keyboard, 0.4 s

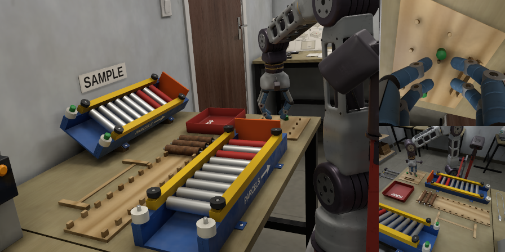R 253 375 1231, 1 100 9, -100 0 10, 26, tips 19 -21 147, 18 21 147, -18 21 146, -18 -21 147. Camera 434, -3 30 95, 99 10 0

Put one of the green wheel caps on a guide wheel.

> f25 x1 thumb 0 1 0
